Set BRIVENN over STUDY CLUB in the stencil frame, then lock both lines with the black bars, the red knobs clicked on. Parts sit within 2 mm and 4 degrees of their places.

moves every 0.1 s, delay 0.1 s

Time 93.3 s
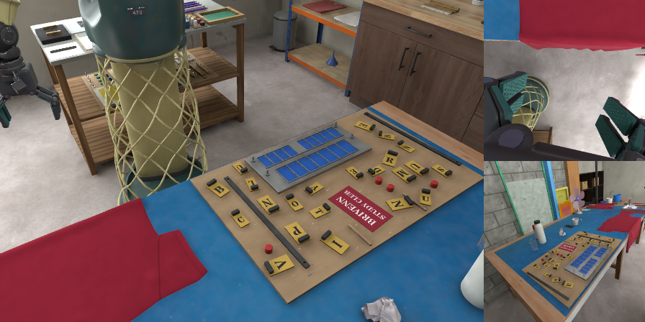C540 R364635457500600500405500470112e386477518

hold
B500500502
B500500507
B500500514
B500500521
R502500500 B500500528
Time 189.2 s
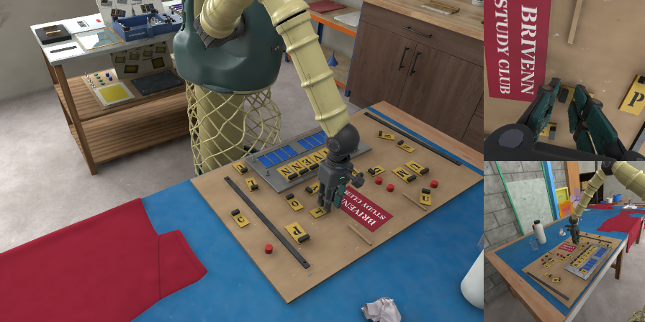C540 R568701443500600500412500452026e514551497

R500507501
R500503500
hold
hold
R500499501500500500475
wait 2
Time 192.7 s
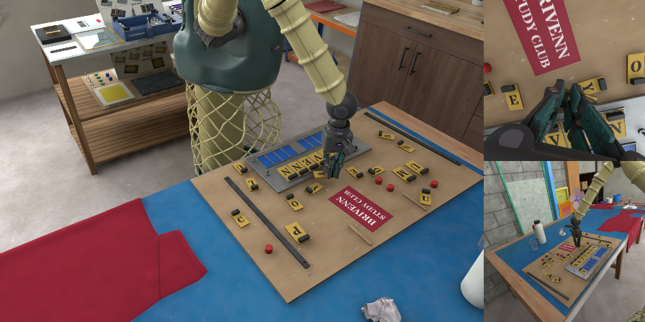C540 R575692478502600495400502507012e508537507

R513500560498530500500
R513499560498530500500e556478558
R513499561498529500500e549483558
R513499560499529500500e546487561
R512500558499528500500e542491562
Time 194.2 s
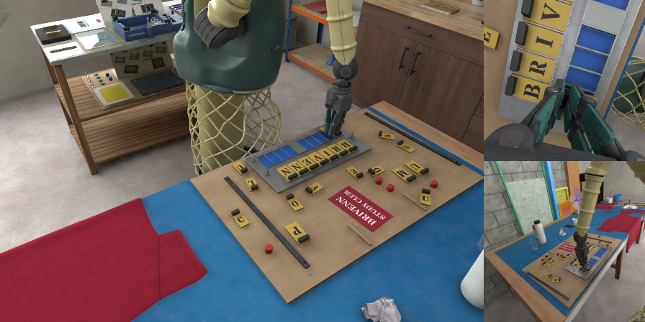C540 R586695532494599489446506584012e553526561

R500505500
R499509499
R500509499
R500507500
R500505501
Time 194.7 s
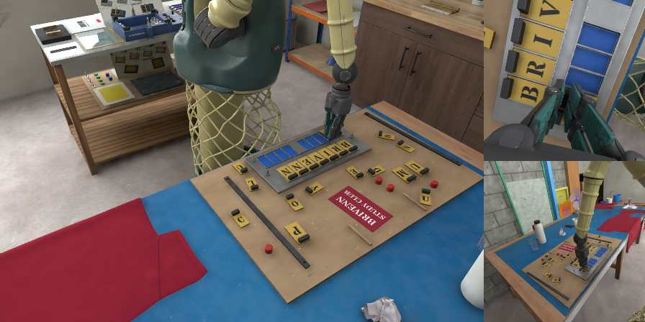C540 R585699531494599490446506584012e556529561

R500503501
R500501503
R501502505
R500503503503500498500
R499504501506500496500
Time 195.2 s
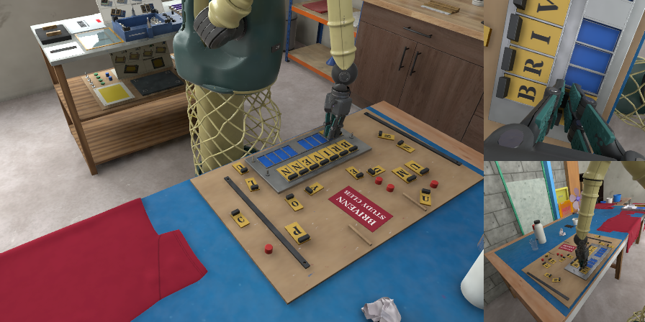C540 R586700532495599490446505584012e556529559

R499505499507500496500
R499505499506500497500
R500503500503500498500
hold
hold
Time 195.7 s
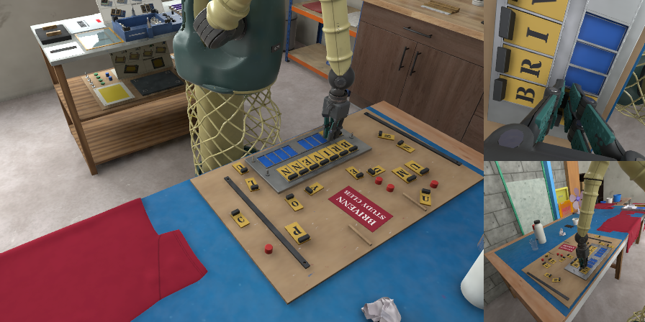C540 R585701532500600499446501584012e549530547

R500502501501500500510
hold
hold
hold
hold
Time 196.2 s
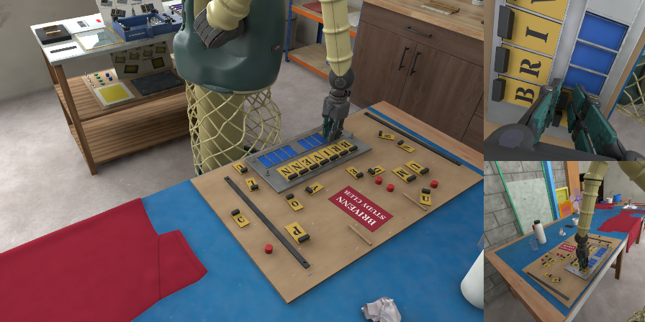C540 R585701532500600499446500584021e549530546

hold
R500497500
R501492500
R503487498500497500500
R506485493500493500503
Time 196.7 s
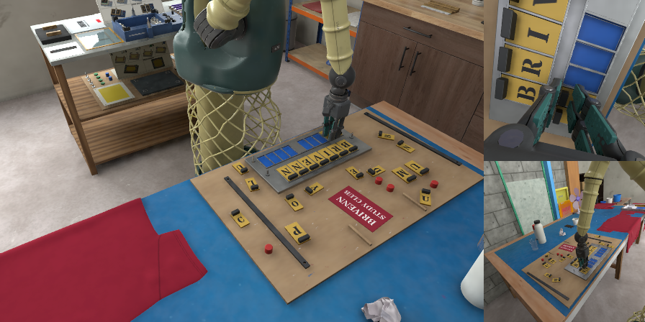C540 R586698531500600499444500583022e546528546

R515487484500485500500
R524490475500477500500
R531495466500470500500e487515461
R535499460500465500500e487524452
R538501457500463500500e488529451
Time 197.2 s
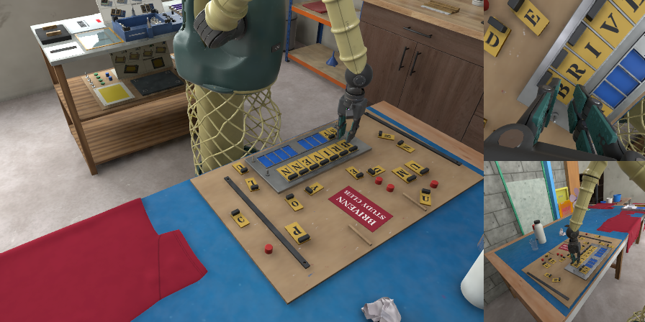C540 R600693516500600500412500548025e539533530

R539500457500462500500e489533453
R539500458500462499500e490535456
R538500458500462499500e493538459
R538501458499462499500e496540463
R539501458499462499500e500542468
